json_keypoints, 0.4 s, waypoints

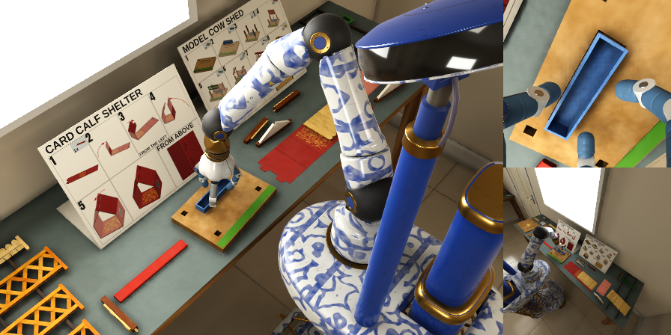R 443 90 57, 8 1 -100, -99 -10 -8, 58, tips 0 -35 147, 33 18 147, -34 18 148. Base. Camera -253 730 1207, 44 -49 -75, -74 -67 0
{"arm": {"points": [433.8, 89.5, 176.1, 482.3, 94.2, 59.7, 404.7, 86.1, 53.4], "thumb": [0.0, -35.4, 146.5], "index": [32.7, 18.0, 147.1], "middle": [-34.1, 18.3, 147.6]}, "base": [0.0, 0.0, 0.000]}

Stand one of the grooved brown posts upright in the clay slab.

{"arm": {"points": [434.5, 89.6, 183.0, 480.9, 94.1, 66.3, 407.1, 86.4, 60.4], "thumb": [0.0, -35.3, 146.4], "index": [30.3, 17.9, 146.8], "middle": [-30.7, 17.5, 146.6]}, "base": [-0.1, -0.2, 0.000]}
